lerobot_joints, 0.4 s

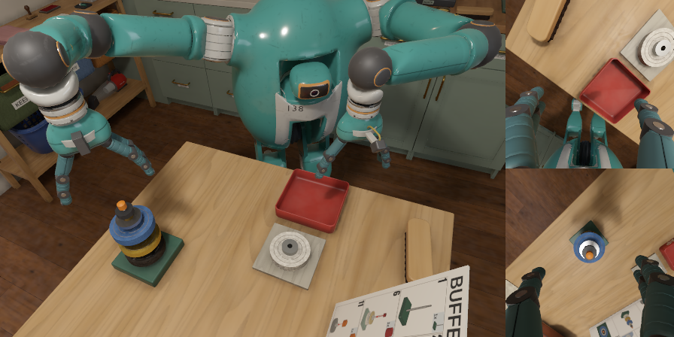R joints 111 88 -87 71 -73 105 82, 457 -492 265, 0 1 -100, -27 96 1, 126, tips 0 -75 146, 12 74 147, -12 74 147. L joints 101 34 -66 89 -84 98 -12, 440 -4 150, 1 0 -100, 0 -100 0, 126, tips 0 75 145, 12 -74 147, -12 -74 147. Torso joints 482. Base. Camera 922 -287 690, -70 9 -71, 20 98 -8
{"right_j1.pos": 111.2, "right_j2.pos": 88.2, "right_j3.pos": -87.1, "right_j4.pos": 71.3, "right_j5.pos": -72.6, "right_j6.pos": 104.6, "right_j7.pos": 81.7, "right_grip.pos": 100, "right_thumb_x.pos": 0.0, "right_thumb_y.pos": -74.9, "right_thumb_z.pos": 145.6, "right_index_x.pos": 11.5, "right_index_y.pos": 73.7, "right_index_z.pos": 146.7, "right_middle_x.pos": -11.5, "right_middle_y.pos": 73.7, "right_middle_z.pos": 146.7, "left_j1.pos": 100.6, "left_j2.pos": 33.6, "left_j3.pos": -65.8, "left_j4.pos": 89.5, "left_j5.pos": -83.8, "left_j6.pos": 98.2, "left_j7.pos": -12.2, "left_grip.pos": 100, "left_thumb_x.pos": 0.0, "left_thumb_y.pos": 75.1, "left_thumb_z.pos": 145.4, "left_index_x.pos": 11.5, "left_index_y.pos": -74.1, "left_index_z.pos": 146.5, "left_middle_x.pos": -11.5, "left_middle_y.pos": -74.1, "left_middle_z.pos": 146.5, "t1.pos": 482.1, "forward.pos": 0.0, "left.pos": 0.0, "turn_left.pos": 0.0}

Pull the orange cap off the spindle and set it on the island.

{"right_j1.pos": 111.1, "right_j2.pos": 88.4, "right_j3.pos": -87.1, "right_j4.pos": 71.3, "right_j5.pos": -72.6, "right_j6.pos": 104.5, "right_j7.pos": 81.6, "right_grip.pos": 100, "right_thumb_x.pos": 0.0, "right_thumb_y.pos": -74.9, "right_thumb_z.pos": 145.6, "right_index_x.pos": 11.5, "right_index_y.pos": 73.6, "right_index_z.pos": 146.8, "right_middle_x.pos": -11.5, "right_middle_y.pos": 73.6, "right_middle_z.pos": 146.8, "left_j1.pos": 100.6, "left_j2.pos": 33.4, "left_j3.pos": -65.8, "left_j4.pos": 89.3, "left_j5.pos": -83.8, "left_j6.pos": 98.3, "left_j7.pos": -12.2, "left_grip.pos": 100, "left_thumb_x.pos": 0.0, "left_thumb_y.pos": 75.2, "left_thumb_z.pos": 145.4, "left_index_x.pos": 11.5, "left_index_y.pos": -74.1, "left_index_z.pos": 146.5, "left_middle_x.pos": -11.5, "left_middle_y.pos": -74.1, "left_middle_z.pos": 146.5, "t1.pos": 482.2, "forward.pos": 0.5, "left.pos": -1.5, "turn_left.pos": 0.6}
